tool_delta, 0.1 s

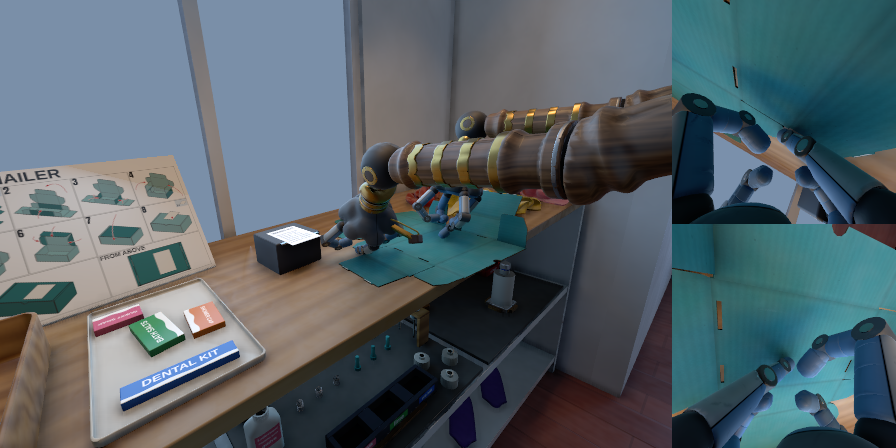R 277 290 779, -25 96 -15, -97 -25 5, 6, tips 0 8 175, 34 0 132, 0 34 132, -34 0 132. L 42 291 715, -14 79 60, 17 62 -77, 13, tips 0 -1 178, 34 0 132, 0 -34 132, -34 0 132. Base. Camera 305, -2 30 95, 100 6 0

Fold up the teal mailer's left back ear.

R500498510501501500516t500483508i500500500m500500500r501500501 L504500501500501500502t500502501i500500500m500500501r500500500 B500500500
